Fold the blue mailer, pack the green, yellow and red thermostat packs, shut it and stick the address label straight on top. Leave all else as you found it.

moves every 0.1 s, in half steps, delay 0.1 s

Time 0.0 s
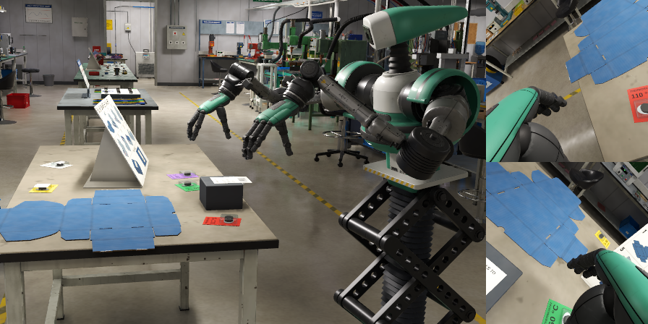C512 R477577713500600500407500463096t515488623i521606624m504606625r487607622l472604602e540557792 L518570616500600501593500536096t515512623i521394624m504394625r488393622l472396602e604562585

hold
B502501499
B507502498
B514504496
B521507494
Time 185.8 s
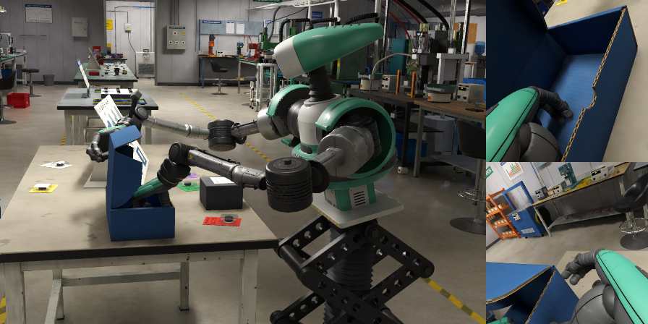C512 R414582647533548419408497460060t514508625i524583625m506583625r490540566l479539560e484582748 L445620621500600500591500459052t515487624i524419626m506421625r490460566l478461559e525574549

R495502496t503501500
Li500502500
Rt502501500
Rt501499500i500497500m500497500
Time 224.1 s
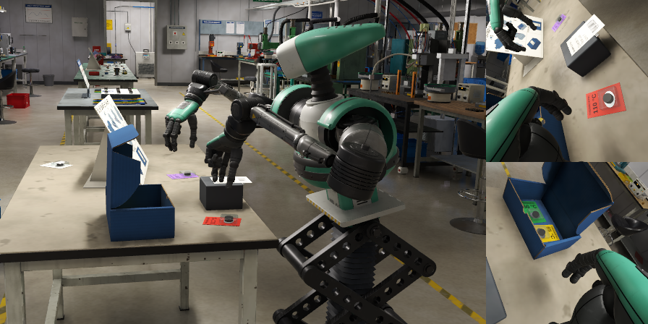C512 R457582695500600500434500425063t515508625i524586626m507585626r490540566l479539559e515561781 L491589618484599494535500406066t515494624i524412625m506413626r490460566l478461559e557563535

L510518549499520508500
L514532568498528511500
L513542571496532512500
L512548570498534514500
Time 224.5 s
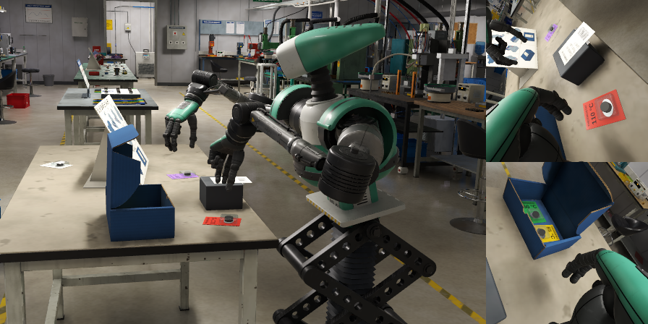C512 R457582695500600500434500425063t515508625i524586626m507585626r490540566l479539559e515561781 L492593626478598495523500403066t515494624i524412625m506413626r490460566l478461559e551565537

L510552564498534514500
L507552551499530513500
L505546538501526512500
L502528520
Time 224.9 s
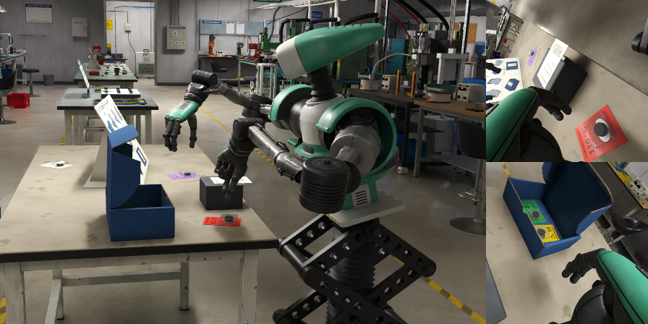C512 R457582695500600500434500425063t515508625i524586626m507585626r490540566l479539559e515561781 L494604639469595500499500400066t515494624i524412625m506413626r490460566l478461559e542572541

hold
hold
L500500500500502500500
hold
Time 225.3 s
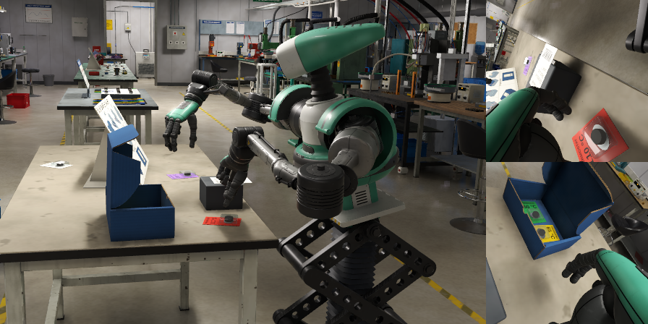C512 R457582695500600500434500425063t515508625i524586626m507585626r490540566l479539559e515561781 L494607642466594502493500400066t515494624i524412625m506413626r490460566l478461559e541574542

hold
L503524500e506502498
L506546501
L506550501
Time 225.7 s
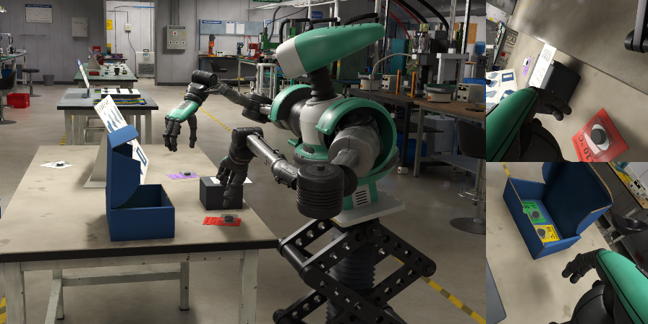C512 R457582695500600500434500425063t515508625i524586626m507585626r490540566l479539559e515561781 L494609642466594503492500400066t515494624i524412625m506413626r490460566l478461559e541575542

L503538500
L502530499
L500522500
L500514500
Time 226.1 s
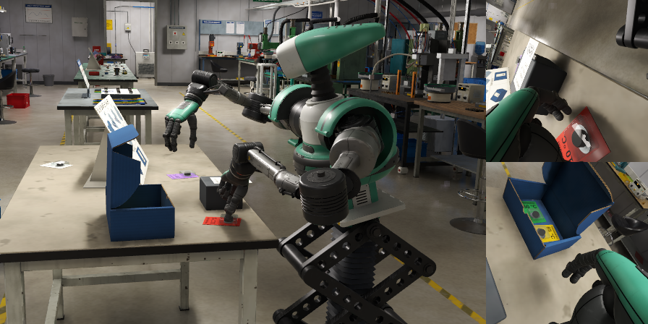C512 R457582695500600500434500425063t515508625i524586626m507585626r490540566l479539559e515561781 L494618642466594503492500400066t515494624i524412625m506413626r490460566l478461559e543578542

L500504500
hold
hold
Lt500497500i500503500m500503500
Lt500495500i500505500m500505500
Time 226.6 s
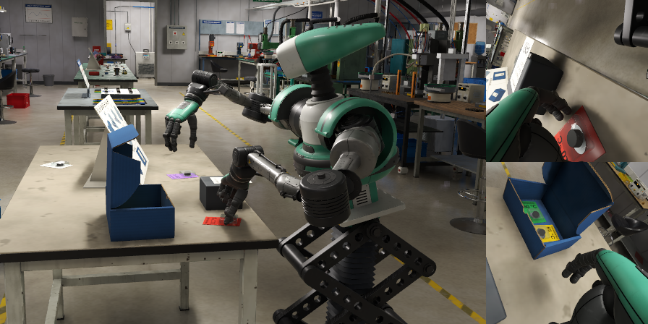C512 R457582695500600500434500425063t515508625i524586626m507585626r490540566l479539559e515561781 L494620642466594503492500400066t515494624i524413625m506413626r490460566l478461559e544579542

Lt500495500m500505500
Lt500495500i500505500m500505500
Lt500496500i500505500m500505500
Lt500496500i500505500m500505500
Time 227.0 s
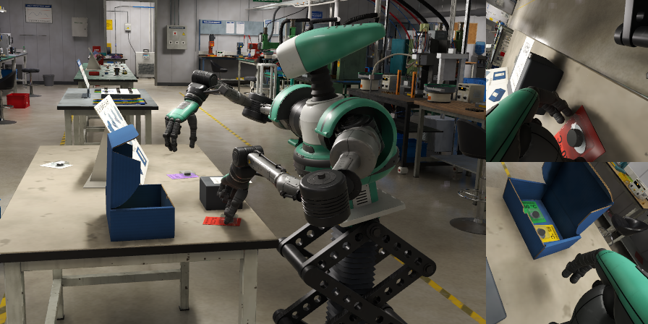C512 R457582695500600500434500425063t515508625i524586626m507585626r490540566l479539559e515561781 L494620642466594503492500400055t515488624i523416625m506419626r490460566l478461559e544579542

Lt500496500i500505500m500506500
Lt500496500i501505500m500506500
Lt500501500i501505500m500501500
Li500505500
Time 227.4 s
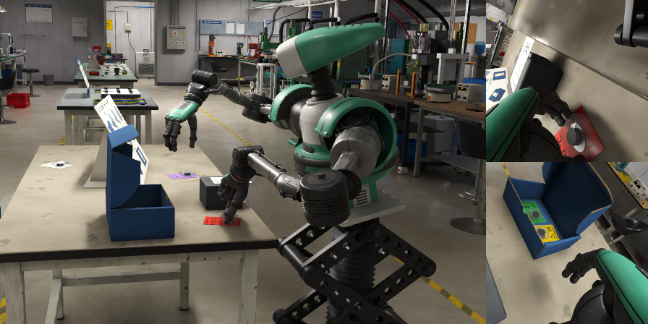C512 R457582695500600500434500425063t515508625i524586626m507585626r490540566l479539559e515561781 L494619642466594503492500400049t515486625i523420625m506424626r490460566l478461559e544579542

Li500505500m500499499
Lt500495500i500501500m500504499
Lt500489499i500502500m500506499r500500498l501500498
Li500503500r500500497
Lt501490499l501500497
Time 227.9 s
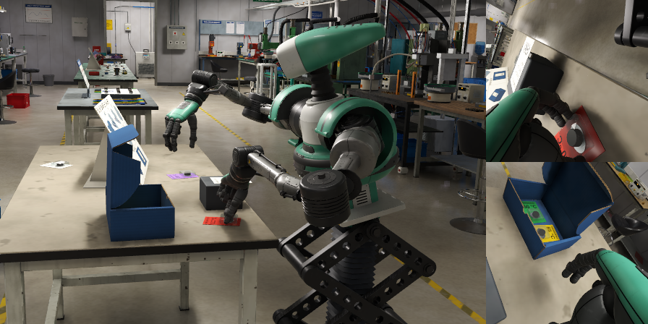C512 R457582695500600500434500425063t515508625i524586626m507585626r490540566l479539559e515561781 L494619642466594503492500400048t515486625i523422625m506425625r490460566l479461559e544579542

Li500504499m500505499r500500497
Lr500500497l500500498
Lr500500497l500500498
hold
L500498500i500505500r500500497l500499498
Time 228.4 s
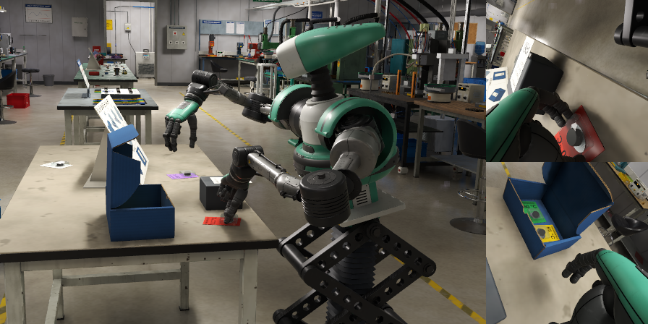C512 R457582695500600500434500425063t515508625i524586626m507585626r490540566l479539559e515561781 L494620642466594503492500400047t515486624i524421625m506425625r491461561l479461555e544579542

L500482500
L500462500500498500500
L496438498500496500500r499499498l500499498
L488422496500492500500
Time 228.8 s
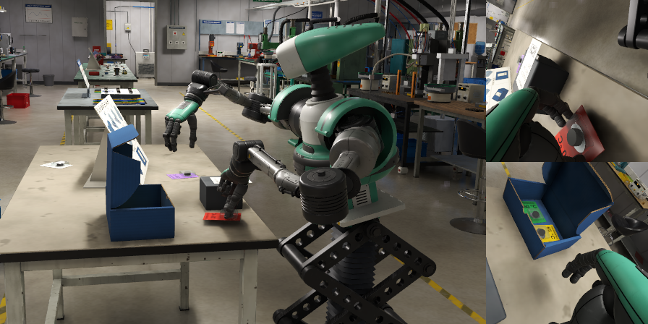C512 R457582695500600500434500425063t515508625i524586626m507585626r490540566l479539559e515561781 L494614642466594503493500400047t515486624i524422625m506425626r491460558l479460553e543577542

L468418489500480500500
L447426481500470500500r500498499l500499499e476464504
L426444471500466500500
L411462464500468500500
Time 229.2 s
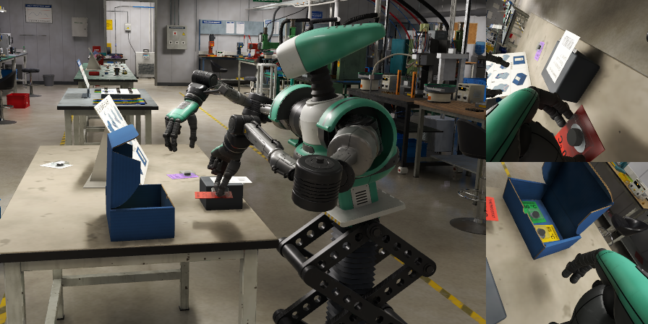C512 R457582695500600500434500425063t515508625i524586626m507585626r490540566l479539559e515561781 L486599639466594497509500400047t515486624i524422625m506425626r490459556l478458551e539571542

L405476462500472500500
L402484461500476500500
L400490462498478501500
L400492462500478503500e471492518
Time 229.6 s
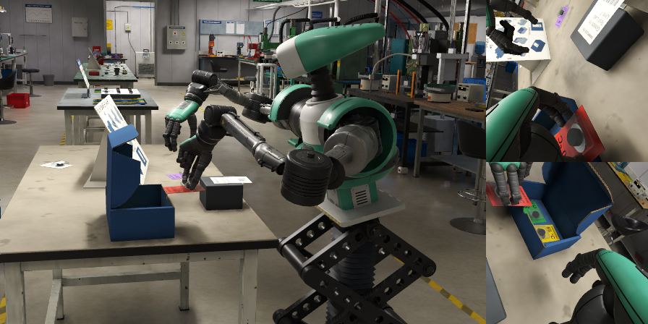C512 R457582695500600500434500425063t515508625i524586626m507585626r490540566l479539559e515561781 L466594631468594491528500404047t515486624i524422625m506425626r490458556l478458551e534569545

L400500462500482503500e471496521
L404512465500484503500e472500522
L418538470500488503500
L435560477498492501500
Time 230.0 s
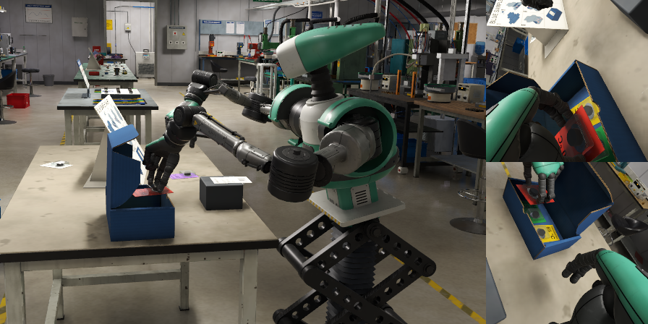C512 R457582695500600500434500425063t515508625i524586626m507585626r490540566l479539559e515561781 L445595623469594486541500409047t515486624i524422625m506425626r490458556l478458551e527568550

L464570486
L487566495
L500556500
L501540502
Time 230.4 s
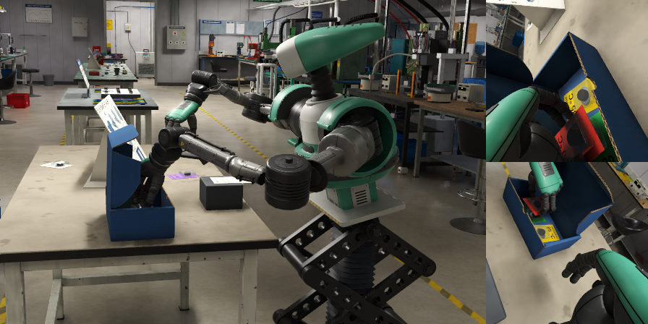C512 R457582695500600500434500425063t515508625i524586626m507585626r490540566l479539559e515561781 L439609621470594485543499410047t515486624i524422625m506425626r490458556l478458551e525573552

L501522502
hold
hold
hold
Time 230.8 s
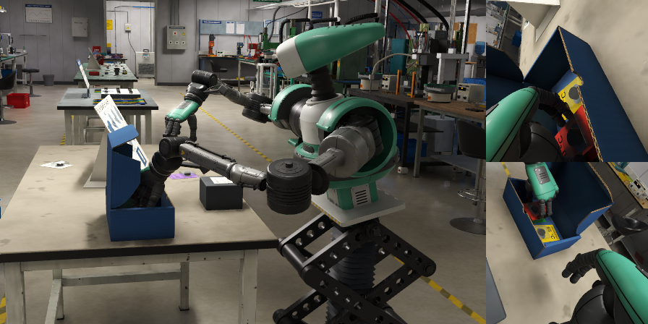C512 R457582695500600500434500425063t515508625i524586626m507585626r490540566l479539559e515561781 L439613621469594485543500410047t515486624i524422625m506425626r490458556l478458551e526575552

L502502499
L502506499
L500508500
L500508500
L500510500
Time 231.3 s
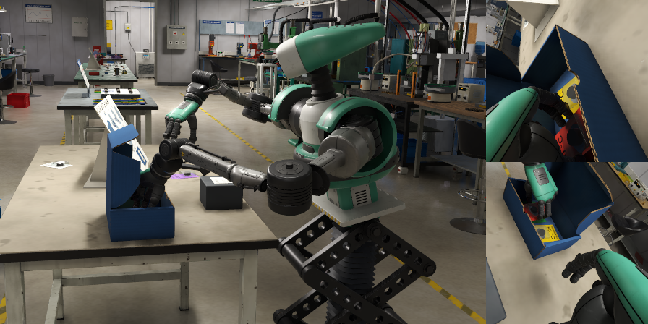C512 R457582695500600500434500425063t515508625i524586626m507585626r490540566l479539559e515561781 L439614621469594485543500410047t515486624i524422625m506425626r490458556l478458551e526576552

L500510500
L500498500
hold
hold
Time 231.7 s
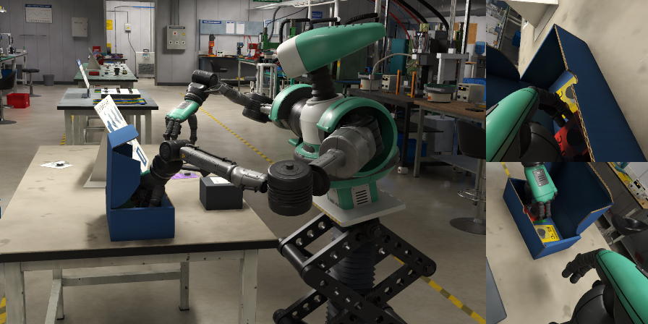C512 R457582695500600500434500425063t515508625i524586626m507585626r490540566l479539559e515561781 L439615621469594485543500410047t515486624i524422625m506425625r490458556l478458551e527576552

hold
hold
hold
Lt501493499i500503499m500504499r500499500
